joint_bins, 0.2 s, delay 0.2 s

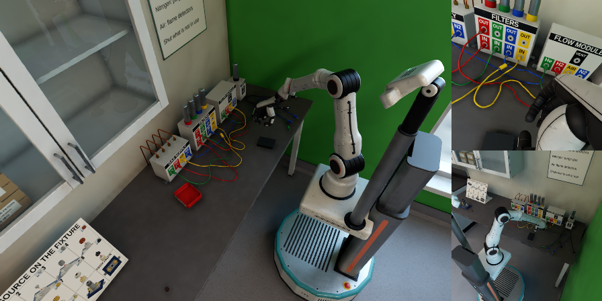R joints 37 18 110 33 49 -71, 567 -207 945, -8 32 -94, 99 -8 -11, 6, tips 25 47 155, 25 87 156, 9 61 105, -14 57 94, -30 55 84. Torso joints 507. Base. Camera 70 903 2049, 39 -55 -73, -86 -51 -7

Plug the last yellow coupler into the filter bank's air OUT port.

134 140 129 138 131 96 10 128 128 128 128 128 128 128 128 128 128 128 128 128 128 128 128 128 128 128
